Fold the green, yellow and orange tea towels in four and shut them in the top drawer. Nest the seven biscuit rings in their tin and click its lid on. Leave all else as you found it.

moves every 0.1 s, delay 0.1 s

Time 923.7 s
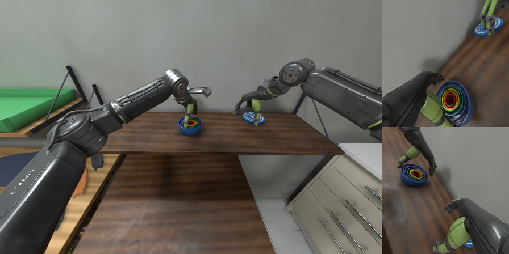C535 R557569365499600500452499588083t515498624i524596625m506596625r490540566l478539559e611543284 L500578376500600500468500405096t515519620i520390621m504389622r487389619l472390598e431551309 E500535

hold
Lt500499500
hold
Ll500501501
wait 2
L499493499
L499487499
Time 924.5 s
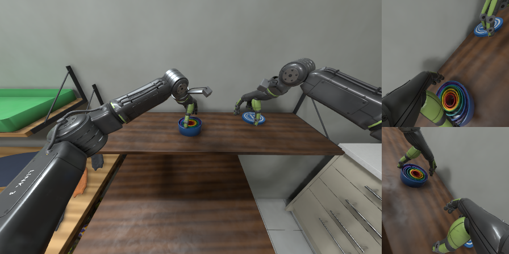C535 R557569365499600500452499588083t515498624i524596625m506596625r490540566l478539559e611543284 L500578376500600500468500405096t515517620i521389622m504389622r487388619l472391599e431551309 E500535

L499483498
L499485498
L498491499
L498496499
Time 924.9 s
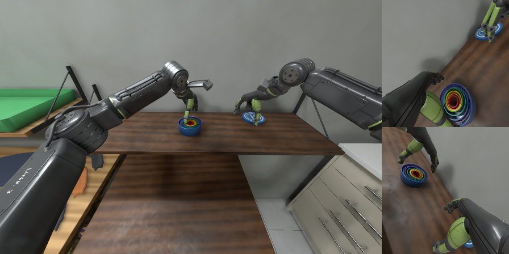C535 R557569365499600500452499588083t515498624i524596625m506596625r490540566l478539559e611543284 L500572376500600500468500405096t515517620i521389622m504389622r487388619l472391599e432548309 E500535

hold
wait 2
Rt500495499i499505498m500502499r500500501
Rt499484496i499517493m500512496r500500512l501500505
Rt499475490i498526487m499523491r497523541l499507530
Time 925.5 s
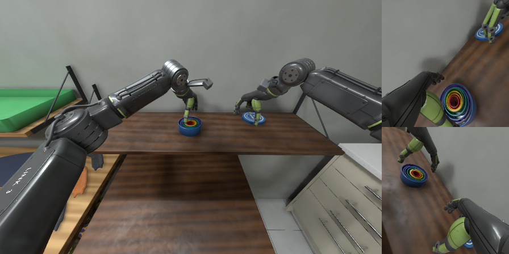C535 R557569365499600500452499588085t515497624i524597625m506596625r490540566l478539559e611543284 L500572376500600500468500405096t515517620i521389622m504389622r487388619l472391599e433547309 E500535

Rt502473485i498525486m498524489r494564545l494541545
Rt499482487i498517489m498521488r495582524l489578523
Rt500491491i499508494r500565497l490573496
Rm500507495r503531489l497543479
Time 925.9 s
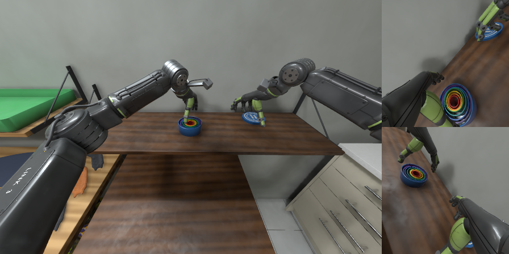C535 R557569365499600500452500588096t515467611i521627610m504624613r485598616l472580606e611543284 L500572376500600500468500405096t515517620i521389622m504389622r487388619l472391599e433547309 E500535

Rr502512493l502512489
Rt500504504i500495505m500495504r501499502l503502498
R500499500500502500500 L497499498
R502499502500505500500t500504505i500495504r500496504 L494498498
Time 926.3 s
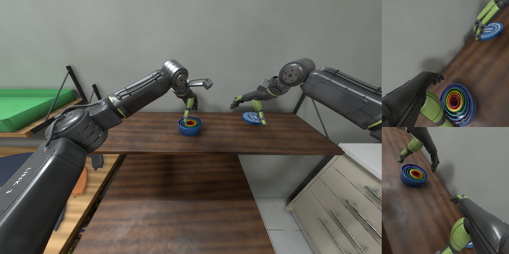C535 R557569365499600500452499588096t515464607i521629607m504630609r487629605l470621587e611543284 L500572376500600500468500405096t515517620i521389622m504389622r487388619l472391599e433547309 E500535

R503499503500507500500t500503502m500499501 L492498497
R504499504500509500500t500501501 L490497496
R504499505500511501500t500501500i500498501m500499501 L489497496500499500500
R505499506500512501500t500499500i500500499m500499500 L488497496
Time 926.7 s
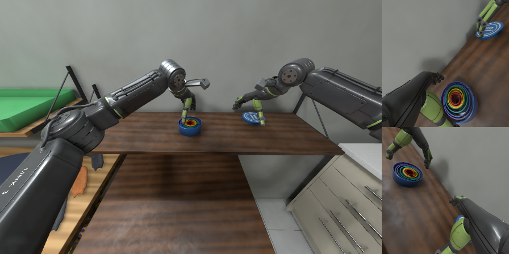C535 R558569367499600500461500592096t515469612i521624613m504625613r487625610l471621588e611543284 L497571376500600500468500405096t515517620i521389622m504389622r487388619l472391599e430548308 E500535

R506499506500512500500t501500500i500501500 L488497496500499500500
R506499506500512500500 L488497496
R505499506500512500500m500501500 L488497496499499500500
R505500505500512500500t499500500 L488497496
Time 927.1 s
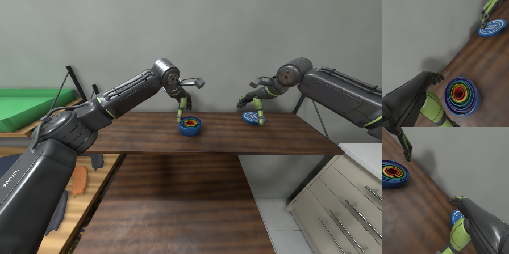C535 R561569370498600500478500598096t516470612i521624612m504624613r487625610l471621588e610542285 L492570375500600500470500405096t515517620i521389622m504389622r487388619l472391599e426548307 E500535

R506500505500511501500 L488497496500499500500
R506499506501511501500 L488497496
R506499506500512500500 L488498496500499500500
R505499506500512500500e493494505 L488498496500499500500
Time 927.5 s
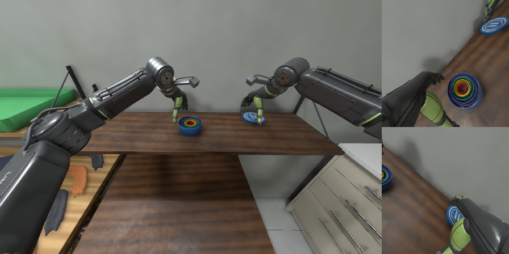C535 R564570373496600501495499600096t515470612i521624613m504625613r487625610l471621588e609541286 L488570374500600500471500404096t515517620i521389622m504389622r487388619l472391599e422548306 E500535

R505499506500512500500 L487497496500499500500
R506499506501512500500 L487497496500499500500
R506500506500512501500 L487497495500499500500
R506501506500511501500 L487498496e489498495
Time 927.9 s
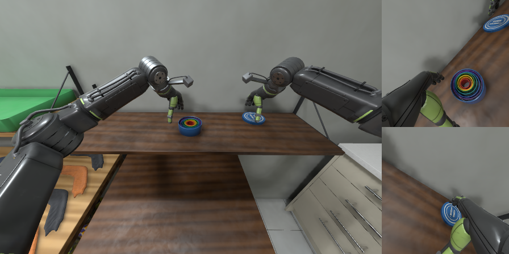C535 R567570376496600501511500599096t515470612i521624613m504625613r487625610l471621588e607539288 L483569373500600500472500404096t515517620i521389622m504389622r487388619l472391599e418548305 E500535

R506501506500511500500 L487498496500499500500
R506501507501512500500 L485497495500498500500
R506500507501512501500 L485498494
R506501507500512501500 L484498495500499500500
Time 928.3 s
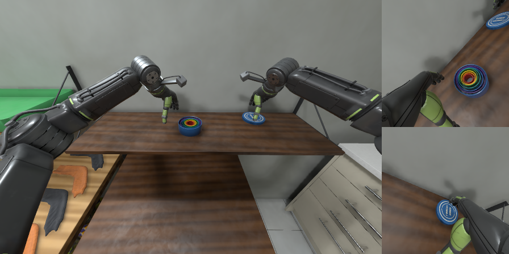C535 R570571380495600502531500595096t515470612i521624613m504625613r487625610l471621588e604539290 L477568371500600500474500403096t515517620i521389622m504389622r487388619l472391599e413548303 E500535

R506501507500512500500 L485498495500499500500
R506502507501511500500 L485498495
R507502508501512500500 L484499494500498500500
R507501508501512501500 L483498494
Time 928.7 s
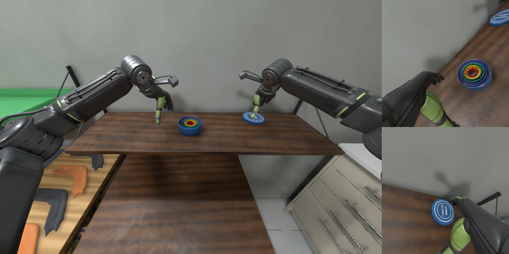C535 R573572384494600503547500588096t515470612i521624613m504625613r487625610l471621588e601539293 L471568369500600500476500403096t515517620i521389622m504389622r487388619l472391599e408548301 E500535

R507501507501512501500 L483498494
R506502507501511500500 L484499494500499500500
R506502508501511500500 L484499494500498500500
R507502508501512500500 L484498494
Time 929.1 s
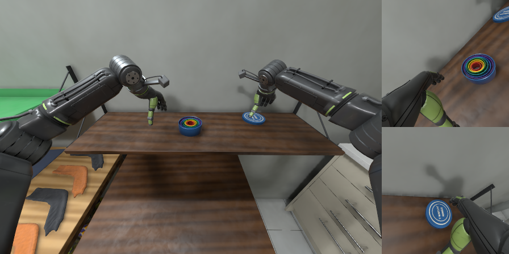C535 R576573388494600505562500579096t515470612i521624613m504625613r487625610l471621588e597539296 L464568367500600500478500402096t515517620i521389622m504389622r487388619l472391599e403549298 E500535

R508502507501512501500e485499509 L483498495499499500500
R507502507501512501500e483498509 L483499495500499500500
R507503509501512500500 L482499494500499500500
R508506510501511500500 L480500493500498500500
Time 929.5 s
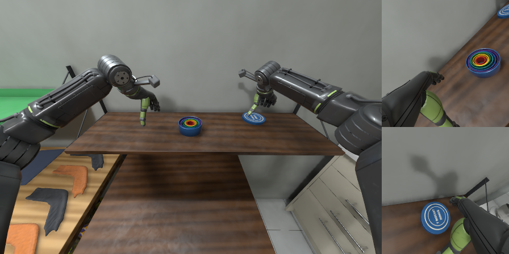C535 R580574392493599508575500566096t515470612i521624613m504625613r487625610l471621588e591539299 L457568365500600500480500402096t515517620i521389622m504389622r487388619l472391599e398550295 E500535

R508509511501510500500 L478500493
R508510511501510500500 L478501493500499500500
R506509509500508500500 L481501494
R505507506501506500500 L486501496500499500500
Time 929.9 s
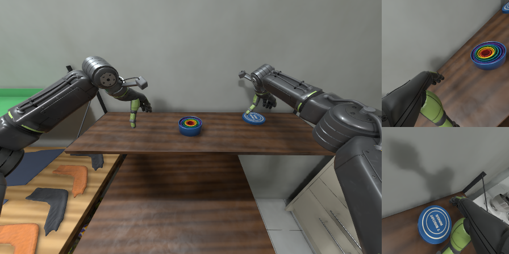C535 R583578397494599509584500555096t515470612i521624613m504625613r487625610l471621588e582541304 L449568363500600500482500402096t515517620i521389622m504389622r487388619l472391599e392551290 E500535

L493500497
hold
R501499498500500500500
R501499498
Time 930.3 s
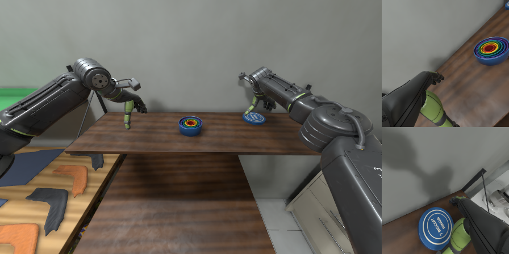C535 R584581399494599510587500549096t515470612i521624613m504625613r487625610l471621588e578543305 L444569362500600500483500402096t515517620i521389622m504389622r487388619l472391599e390552288 E500535

hold
hold
hold
R500499497
R501499496 L502498499
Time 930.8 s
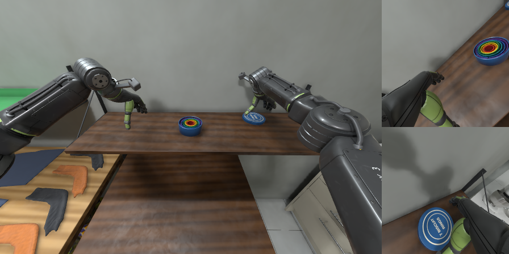C535 R584581400494599510587500549096t515470612i521624613m504625613r487625610l471621588e577543306 L444569362500600500483500402096t515517620i521389622m504389622r487388619l472391599e390552288 E500535

hold
L501499499
hold
hold
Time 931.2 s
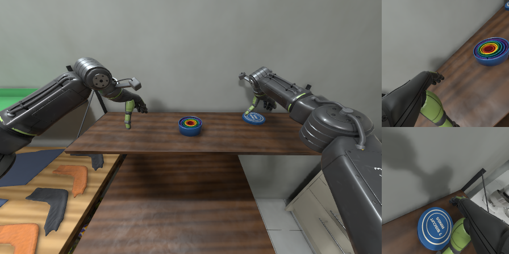C535 R585581399494599510587500549096t515470612i521624613m504625613r487625610l471621588e578543305 L444569362500600500483500402096t515517620i521389622m504389622r487388619l472391599e390552288 E500535

R500502499
R501504500
R501507501
R501509501
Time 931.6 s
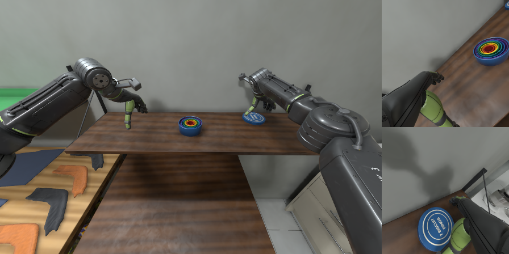C535 R585582400494599510587500549096t515470612i521624613m504625613r487625610l471621588e577544306 L444569362500600500483500402096t515517620i521389622m504389622r487388619l472391599e390552288 E500535

R501510502
R502510502
R502510500
R501510498
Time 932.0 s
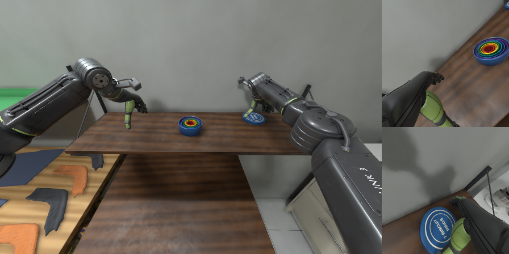C535 R585587402494599510587500549096t515470612i521624613m504625613r487625610l471621588e574546307 L444569362500600500483500402096t515517620i521389622m504389622r487388619l472391599e390552288 E500535

R501508497
R500506497
hold
hold
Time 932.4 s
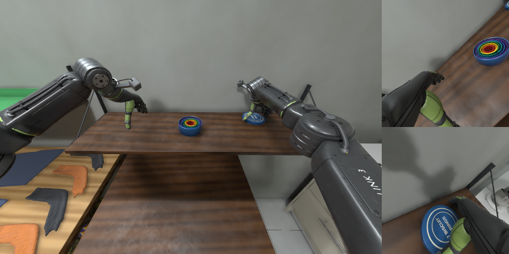C535 R585590402494599510587500549096t515470612i521624613m504625613r487625610l471621588e575548307 L444569362500600500483500402096t515517620i521389622m504389622r487388619l472391599e390552288 E500535

hold
Rt500505503i500492505m500495504r500495504l501497503
hold
Ri500493505m500494504r500495504l501497503
Ri500495503m500494504r500495504l500497503
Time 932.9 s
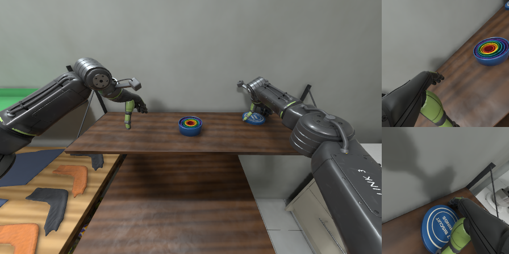C535 R585590402494599510587500549096t515474615i521617617m504620617r487621613l471618591e575548307 L444569362500600500483500402096t515517620i521389622m504389622r487388619l472391599e390552288 E500535

Ri500495503m500495503r500495504l500497503
Rt500502501i500494503m500495503r500494504l500496503
Rt500503502i500496503m500495503r500493504l500496503
Rt500504503i500496503m500496503r500493503l500496504
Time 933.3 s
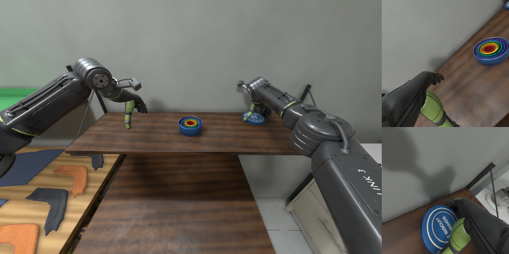C535 R586590402494599510587500549096t515476616i521611621m504614621r487614618l472613595e575548307 L444569362500600500483500402096t515517620i521389622m504389622r487388619l472391599e390552288 E500535

Rt500504503i500495503m500495503r500493503l500494505
Rt500504502i500495502m500495502r500494502
Rt500500499i500498501m500494502l500496503
Rm500494502r500495500l500495503
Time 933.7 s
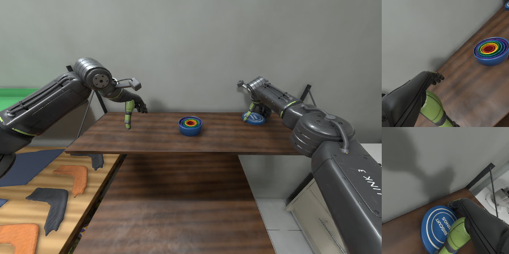C535 R586590402495599510587500549096t515479619i521609623m504610624r488605622l472607600e575548307 L444569362500600500483500402096t515517620i521389622m504389622r487388619l472391599e390552288 E500535

Rt500499499r500496500
Rr500496500l500496502
Rm500494501r500501500l500499501
hold
Ri500498501m500499500r500499500
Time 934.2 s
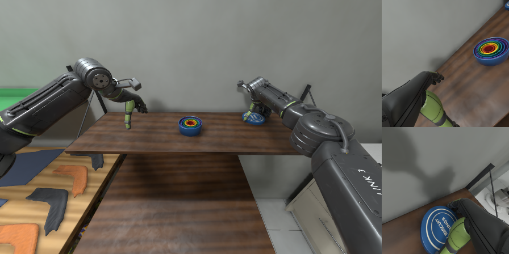C535 R586590402495599510587499549096t515477617i521609623m504608625r487602622l472602603e575548307 L444569362500600500483500402096t515517620i521389622m504389622r487388619l472391599e390552288 E500535

Rt500505502i500495502r500499500l501498501
Rt500509504i500493503m500498501r500499500
Rt500511504i500492503m500496501r500498500
Rt500509503i499491503m500495501
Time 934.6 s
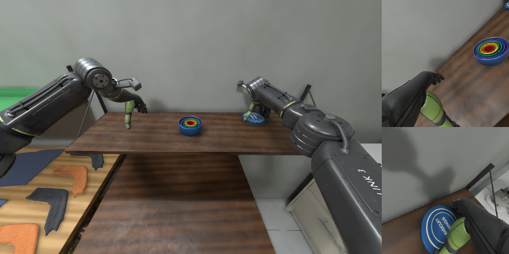C535 R586590402495599510587499549096t516480619i521609623m504608625r487603621l472601604e575548307 L444569362500600500483500402096t515517620i521389622m504389622r487388619l472391599e391552288 E500535

Rt499507502r501496501
Ri499489504
Rt497506502
hold
hold
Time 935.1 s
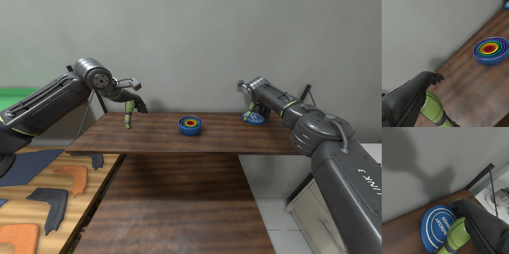C535 R586590402495599510587500549096t516480619i521608623m504608625r487602622l472601604e575548307 L444569362500600500483500402096t515517620i521389622m504389622r487388619l472391599e391552288 E500535

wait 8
Rt498506501i499491503
R500500498
R500498497
R500497497
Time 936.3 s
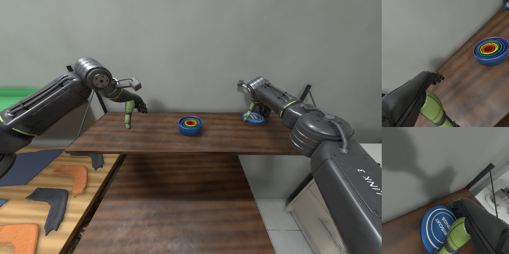C535 R586590402495599510587500549096t515480619i521608623m504607625r487602622l472601604e575548307 L444569362500600500483500402096t515517620i521389622m504389622r487388619l472391599e390552288 E500535

R500495497
R500494497
R500493496
R500493496
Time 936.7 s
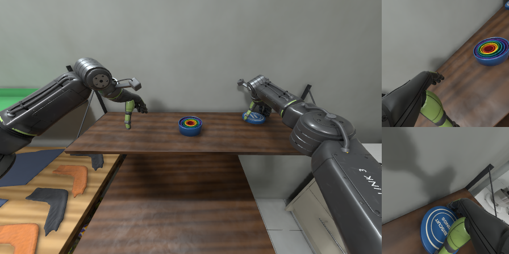C535 R585589402494599510587500549096t515479619i521607624m504607625r487602622l472601604e575548307 L444569362500600500483500402096t515517620i521389622m504389622r487388619l472391599e390552288 E500535

R501495497
hold
hold
hold
hold
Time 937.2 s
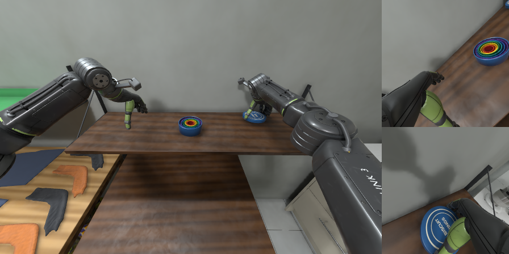C535 R586587401494599510587500549096t515479619i521607624m504607625r487602622l472601604e575547307 L444569362500600500483500402096t515517620i521389622m504389622r487388619l472391599e390552288 E500535

R499494495
R498488493
R496482490
R493481489500498500500
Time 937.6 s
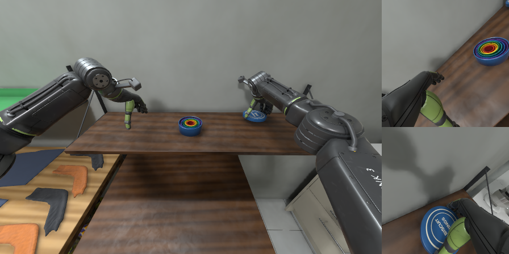C535 R585585400494599510587500549096t515479619i521607624m504607625r487602622l472601604e576546306 L444569362500600500483500402096t515517620i521389622m504389622r487388619l472391599e390552288 E500535

R486484489500495500500
R480489490500492500500e509491495
R477492490500490500500
R476494490500490501500
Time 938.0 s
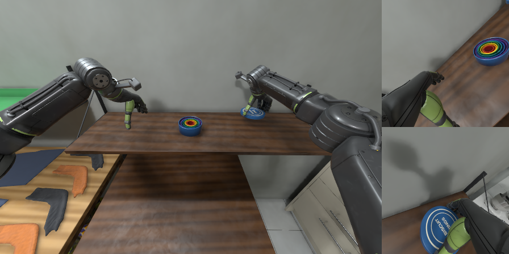C535 R578578396494599510583499556096t515479619i521607624m504607625r487602622l472601604e582541304 L444569362500600500483500402096t515517620i521389622m504389622r487388619l472391599e390552288 E500535

R476494491500490501500t500506502r500497501
R476494491500490501500
R477494491500490500500
R476494491500490500500
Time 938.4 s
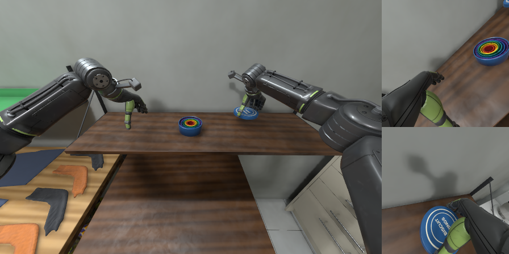C535 R568576393492599509574500568096t516479619i521607624m504606625r487602622l472601604e586540302 L444569362500600500483500402096t515517620i521389622m504389622r487388619l472391599e390552288 E500535

R476495492500490501500
R477495492500490501500
R476495492500490500500e498496499
R476495492500490500500
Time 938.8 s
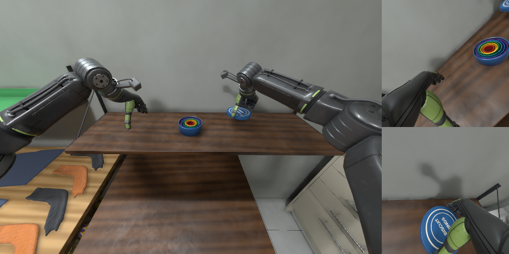C535 R557574390491599508562500578096t516479619i521607624m504606625r487602622l472601604e587539301 L444569362500600500483500402096t515517620i521389622m504389622r487388619l472391599e390552288 E500535

R477496492500490501500
R477497492500490501500
R477498492500490501500
R477498492500490500500t498507502m501497501r501498500
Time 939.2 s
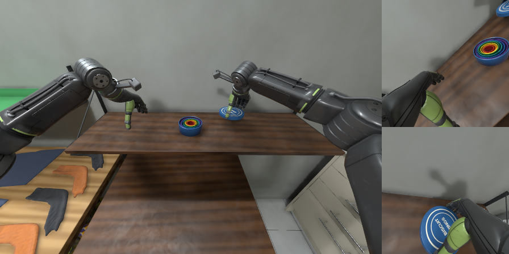C535 R547573387489599506550500587096t516479619i521607624m504606625r487602622l472601604e587538301 L444569362500600500483500402096t515517620i521389622m504389622r487388619l472391599e390552288 E500535

R478499493500490500500
R477499493500490501500
R477499493500490501500e494498502
R477499493500490500500
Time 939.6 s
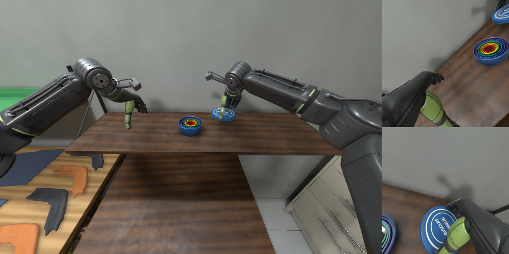C535 R536573384488599505536500593096t515479619i521607624m505607625r487602622l472601604e586538302 L444569362500600500483500402096t515517620i521389622m504389622r487388619l472391599e391552288 E500535

R478499493500491500500
R478499493500490501500
R478499493500490501500
R478500493500490501500
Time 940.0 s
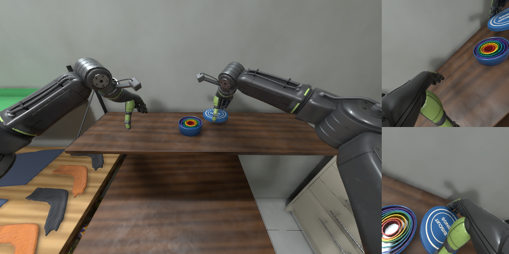C535 R528573382487599503524500597096t515479619i521607624m505607625r487602622l472601604e583538302 L444569362500600500483500402096t515517620i521389622m504389622r487388619l472391599e391552288 E500535

R477499493500490501500
R477499493501490500500
R476501493501491500500
R476502494500491501500
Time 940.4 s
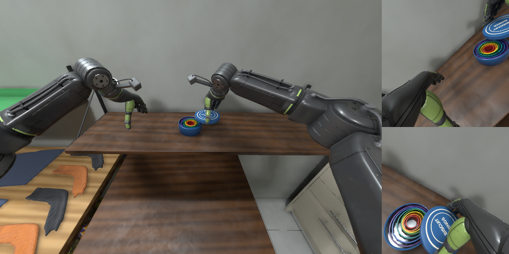C535 R516573379487599501507500600096t515479619i521607624m505607625r487602622l472601604e580539304 L444569362500600500483500402096t515517620i521389622m504389622r487388619l472391599e391552288 E500535

R474503495500491501500e487502504
R475504496501492501500e487502504
R476504497502493501500e486504505
R479504497501494501500e488505504
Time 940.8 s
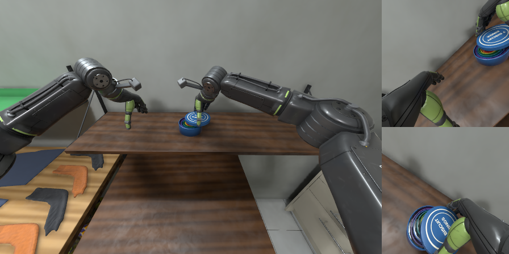C535 R505575377486599500495499600096t515479619i521607624m505607625r487602622l472601604e575540306 L444569362500600500483500402096t515517620i521389622m504389622r487388619l472391599e391552288 E500535

R483503497501495501500
R488503498501496501500
R494501498
hold
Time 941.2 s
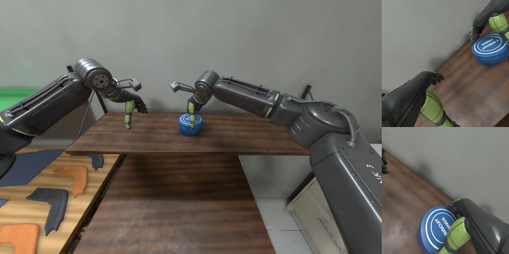C535 R498578377485599500488498599096t515479619i521607624m505607625r487602622l472601604e571541307 L445569362500600500483500402096t515517620i521389622m504389622r487388619l472391599e391552288 E500535

hold
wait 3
R502499499
R503499500
hold
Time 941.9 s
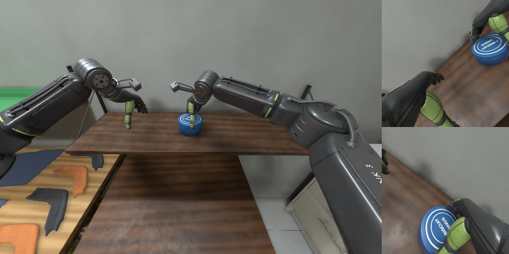C535 R498577377485599501488498599096t515479619i521607624m505607625r487602622l472601604e571542307 L445569362500600500483500402096t515517620i521389622m504389622r487388619l472391599e391552288 E500535

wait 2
R501500498
hold
R501501498
R500501497
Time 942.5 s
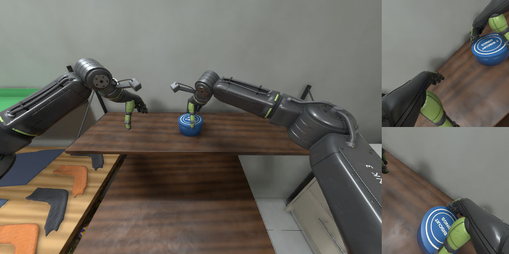C535 R498578377485599501488498599096t515479619i521607624m505607625r487602622l472601604e571542307 L445569362500600500483500402096t515517620i521389622m504389622r487388619l472391599e391552288 E500535

R500502497
R501501498
R501501499
R501501499
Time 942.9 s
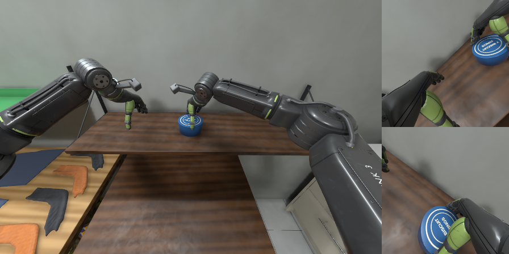C535 R498579377485599501488498599096t515479619i521607624m505607625r487602622l472601604e572542307 L444569362500600500483500402096t515517620i521389622m504389622r487388619l472391599e391552288 E500535

R501501498
R501501498
R501501498
R501501499
